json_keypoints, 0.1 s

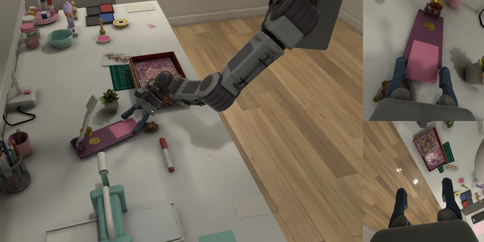R 333 -142 489, 11 19 -98, 96 22 15, 72. L 482 236 24, 57 58 -59, 72 -70 1, 69. Base. Camera 151 1044 775, 15 -74 -66, -98 -19 0
{"right": {"points": [319.7, -164.4, 605.8, 289.0, -151.7, 481.6, 377.7, -131.8, 495.8]}, "left": {"points": [414.1, 167.0, 94.7, 514.2, 205.2, 24.7, 450.5, 267.4, 24.1]}, "base": [0.0, 0.0, 0.000]}

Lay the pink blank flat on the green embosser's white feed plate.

{"right": {"points": [319.6, -164.4, 605.6, 288.9, -151.8, 481.5, 377.6, -131.7, 495.7]}, "left": {"points": [414.2, 167.1, 94.8, 510.4, 209.0, 24.8, 454.6, 263.5, 24.2]}}
